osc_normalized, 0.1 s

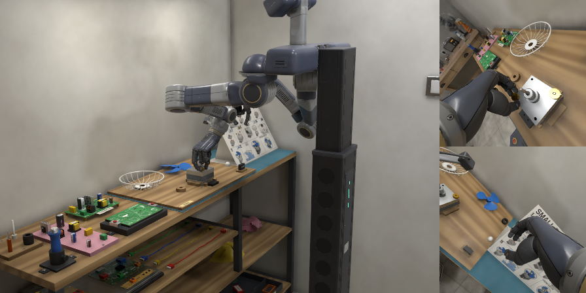R 407 -237 1041, 0 0 -100, 98 21 0, 29, tips 15 25 124, 24 69 125, 6 69 125, -10 41 66, -21 39 59. L 405 80 912, 0 0 -100, -36 -93 0, 16, tips 15 -32 124, 24 -63 125, 6 -63 125, -10 -40 66, -22 -39 59. Base. Camera -680 1646 1476, 52 -82 -24, -84 -53 -2

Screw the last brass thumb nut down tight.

[0.000, 0.000, 0.000, 0.000, 0.000, 0.000, 0.40, 0.000, 0.000, 0.000, 0.000, 0.000, 0.000, 0.000, 0.000, 0.000, 0.000, 0.000, 0.000, 0.000, 0.000, 0.000, 0.000, 0.000, 0.000, -0.004, -0.005, -0.292, 0.91, 0.007, -0.053, -0.016, -0.002, 0.029, -0.007, -0.003, 0.027, -0.012, 0.000, -0.005, -0.010, 0.003, -0.001, -0.014, 0.000, 0.000, 0.000]
